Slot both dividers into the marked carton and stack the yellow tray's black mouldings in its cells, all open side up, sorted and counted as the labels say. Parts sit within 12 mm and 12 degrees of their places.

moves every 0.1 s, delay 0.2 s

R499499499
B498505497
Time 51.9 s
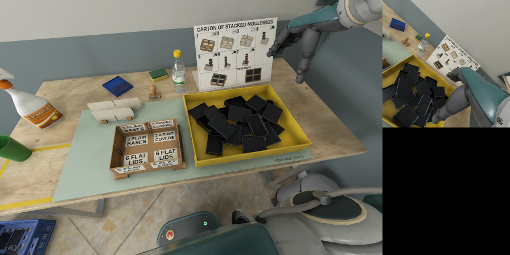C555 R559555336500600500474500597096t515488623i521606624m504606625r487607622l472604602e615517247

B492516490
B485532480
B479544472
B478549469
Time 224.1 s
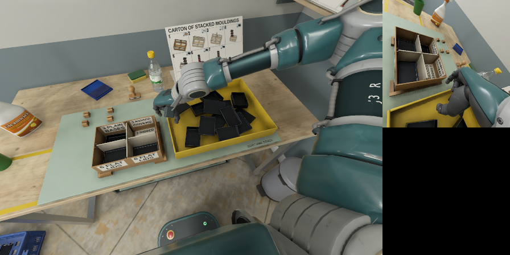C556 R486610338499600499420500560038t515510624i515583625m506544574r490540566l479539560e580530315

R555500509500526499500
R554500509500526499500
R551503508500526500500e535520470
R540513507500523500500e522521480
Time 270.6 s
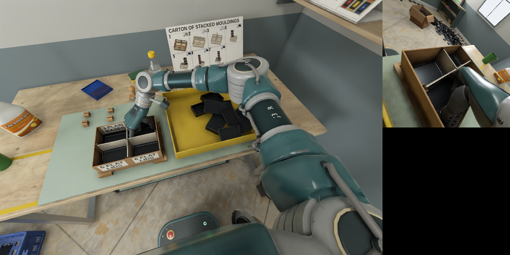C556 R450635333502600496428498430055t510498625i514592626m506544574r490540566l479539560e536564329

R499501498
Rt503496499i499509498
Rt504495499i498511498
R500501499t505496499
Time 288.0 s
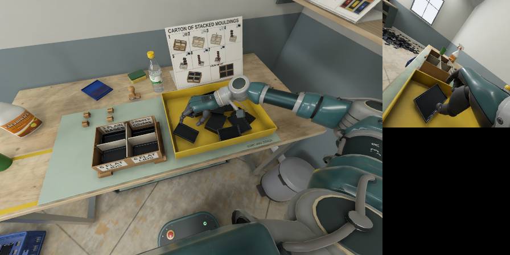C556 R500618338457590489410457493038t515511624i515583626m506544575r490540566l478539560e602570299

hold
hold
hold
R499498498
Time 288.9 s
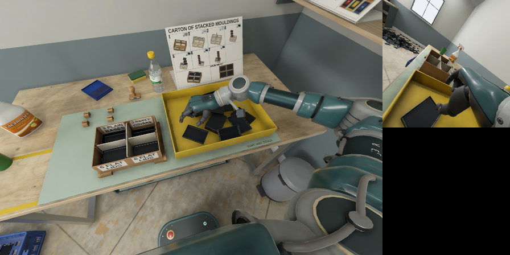C556 R500618338458590489410457493038t515511624i515583626m506544575r490540566l478539560e602569299

R503518496505501481500
R503518496506501480500
R504518496506501480500
R504518497506501481500e490491512
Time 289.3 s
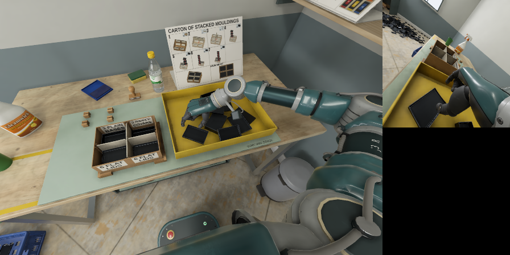C556 R502625338479598494403479492038t515511624i515583626m506544575r490540566l478539560e600566301

R503521497504501486500e491495510
R501521498502501492500
R500517498
R500511498501500499500
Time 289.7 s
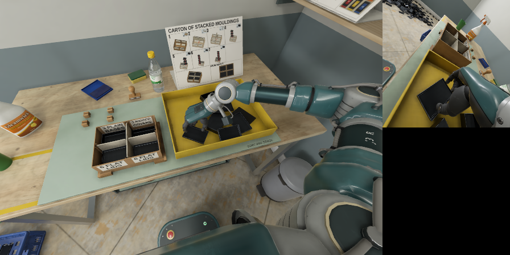C556 R504634337500600500400500493038t515511624i515583626m506544575r490540566l478539560e597564305

R500505499
hold
R499502499
hold
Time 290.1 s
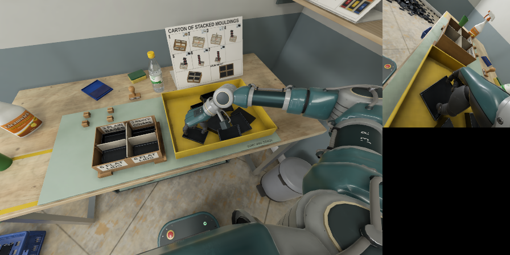C555 R504636337499600500400499493038t515511624i515583625m506544575r490540566l478539560e596565306

hold
Rt498491501i499505500
Ri499508499
Rt498491500
Rt499492499i499508499
Rt498490498i499508499
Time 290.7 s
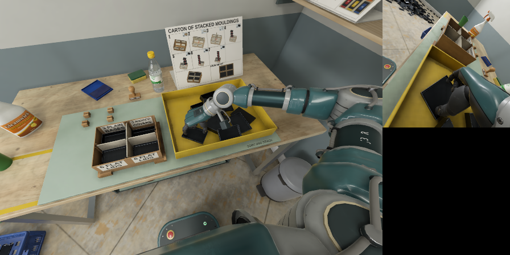C556 R504636337499600500400499493049t513502625i514588625m506544575r490540566l478539560e596565306

Rt497487497i499507499
Rt497485496
Rt497484496i501505500
Ri502505500
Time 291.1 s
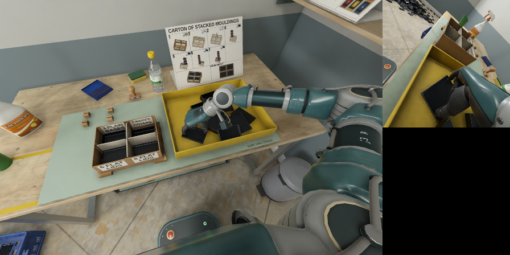C556 R504636337500600500400500493053t511499625i513590624m506544575r490540566l478539560e596565306

hold
hold
R501500499
hold
hold
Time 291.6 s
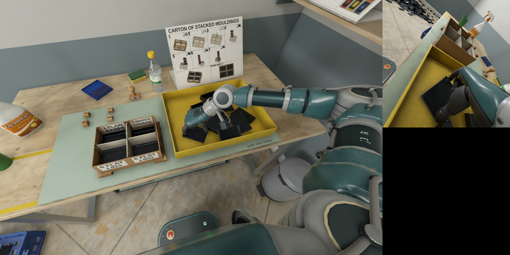C556 R504636337499600500400499493055t510496624i515587625m506544575r490540566l478539560e596565306

hold
Rt501501500i499504500
Rt501501499i499506499
Rt502500499i499508499
Rt502501499i499508499
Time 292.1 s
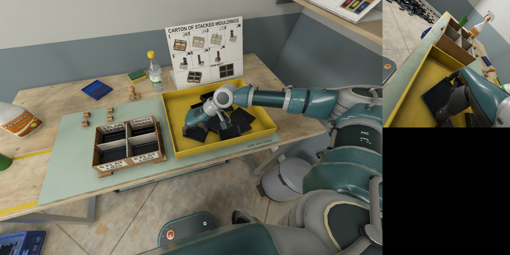C556 R504636337500600500400500493055t510496624i515588625m506544575r490540566l478539560e596565306

Rt502497500i500508499
Rt501491499i500508499
Rt500492499i501507499
Rt500491499i502507499
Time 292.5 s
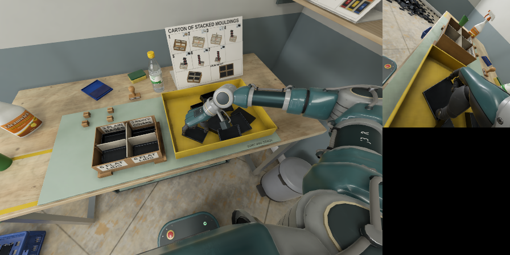C556 R504636337500600500400500493055t512499624i514594625m506544575r490540566l478539560e596565306

hold
hold
Rt501495498i499504499
Rt502497499i498505499
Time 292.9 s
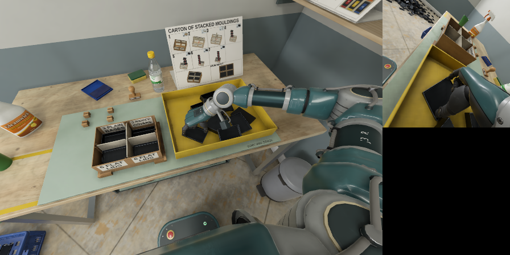C556 R504636337500600500400500493055t512499626i516594625m506544575r490540566l478539560e596565306

Ri498506499
R499498499t503499499
R499494499t503497498i499508498
R499493499t502494498i500508498
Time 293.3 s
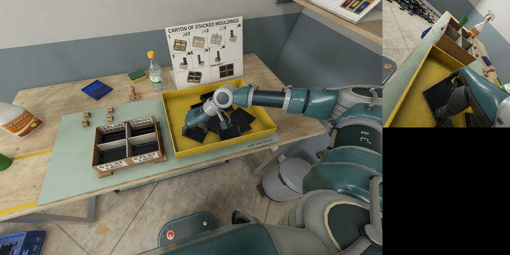C556 R504636337500600500400500493055t513499625i514595625m506544575r490540566l478539560e596565306

hold
hold
Rt499500501i503499501
Ri504499501
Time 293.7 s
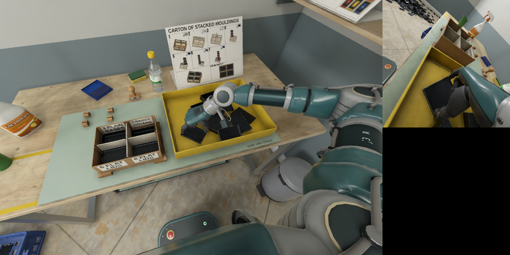C556 R504634337500600500400500493064t515495623i514603623m506544575r490540566l478539560e597564305

R499499498t500507501i501489502
R499497498t501512500i499485501
R499495499500501500500t501512500i498483501
R497494501499506501500t500503500i499495500l501500500
